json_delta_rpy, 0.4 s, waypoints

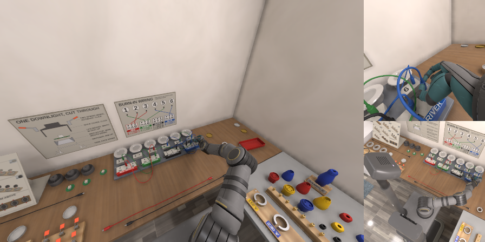R 634 -276 76, 76 35 -55, 42 -91 0, 1, tips 15 29 90, 17 48 91, 6 38 52. Base. Camera 20 121 756, 75 -34 -57, -42 -91 0

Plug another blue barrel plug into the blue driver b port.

{"arm": {"position": {"x": -1.3, "y": 0.4, "z": -12.3}, "grip": 0.01, "thumb": {"thumb_x": 0.5, "thumb_y": 8.3, "thumb_z": -4.1}, "index": {"index_x": 0.6, "index_y": -7.2, "index_z": -4.7}, "middle": {"middle_x": 0.0, "middle_y": 0.0, "middle_z": 0.8}}, "base": {"forward": 0.1, "left": -0.7, "turn_left": 0.0}}
